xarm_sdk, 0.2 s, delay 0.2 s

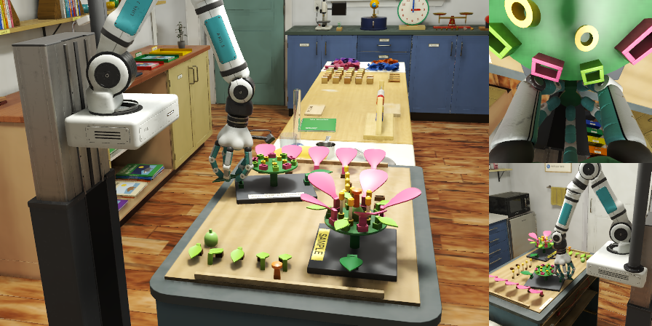R 357 84 66, -16 0 -99, -59 -80 10, 39, tips 0 -28 145, 27 -7 146, 16 23 146, -16 23 145, -25 -8 145. Base. Camera 770 -1396 634, -23 92 -33, 97 23 -3
arm.set_servo_cartesian([356.9, 84.2, 66.4, 174.3, 7.2, -36.7])
arm.set_gripper_position(211)
arm.move_thumb(0.0, -27.5, 145.4)
arm.move_index(26.6, -7.2, 145.8)
arm.move_middle(15.7, 22.6, 145.7)
arm.move_ring(-16.2, 22.5, 145.3)
arm.move_little(-24.9, -8.2, 145.0)
base.move(0.0, 0.0, 0.0)

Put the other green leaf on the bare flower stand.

arm.set_servo_cartesian([354.8, 83.6, 67.7, 175.8, 6.3, -36.6])
arm.set_gripper_position(257)
arm.move_thumb(0.0, -32.4, 145.5)
arm.move_index(30.3, -9.4, 145.9)
arm.move_middle(18.2, 26.0, 145.7)
arm.move_ring(-19.3, 25.8, 145.3)
arm.move_little(-29.4, -9.4, 145.1)
base.move(-0.1, -0.2, 0.0)
